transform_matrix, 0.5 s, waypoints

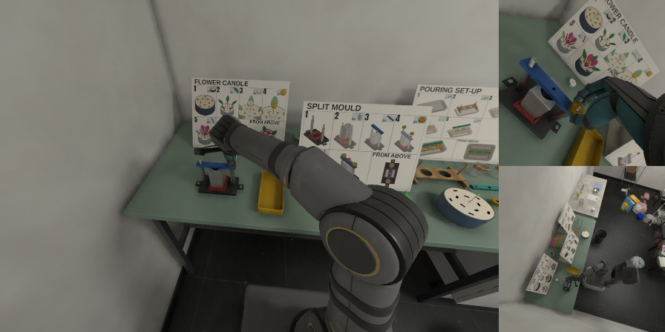R 475 265 128, 0 0 -100, 100 6 0, 22, tips 10 22 104, 22 55 106, 5 56 105. Base. Camera 21 167 553, 72 6 -69, 9 -100 0
matrix: -0.060 0.998 0.002 0.475 0.998 0.060 0.002 0.265 0.002 0.002 -1.000 0.128; gripper: 0.022; thumb: 0.010 0.022 0.104; index: 0.022 0.055 0.106; middle: 0.005 0.056 0.105
base: 0.000 0.000 0.000

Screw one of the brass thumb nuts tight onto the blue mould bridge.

matrix: -0.052 0.999 0.002 0.475 0.999 0.052 0.001 0.265 0.001 0.002 -1.000 0.135; gripper: 0.031; thumb: 0.010 0.015 0.104; index: 0.022 0.063 0.105; middle: 0.005 0.064 0.105
base: 0.000 0.000 0.001
